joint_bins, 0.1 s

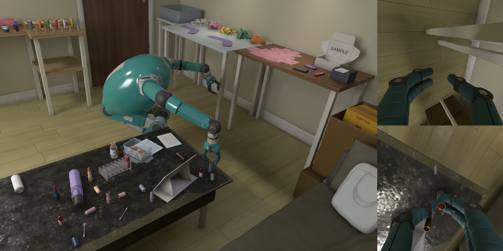R joints -32 120 53 60 119 -71 2, 574 -600 472, 2 2 -100, 96 -26 1, 4, tips 0 -12 145, 12 9 146, -12 10 146. L joints 36 77 14 127 -131 88 77, 560 414 461, 46 19 -87, 67 56 48, 27, tips 0 23 145, 12 -21 146, -12 -21 146. Torso joints 37. Base. Camera 548 -1840 1438, -8 85 -51, 99 13 6

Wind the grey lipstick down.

126 128 130 127 128 128 82 0 128 128 128 128 128 128 128 128 128 128 128 128 128 128 128 128 56 128 128 128 128 128 128 128 128 128 128 128 128 128
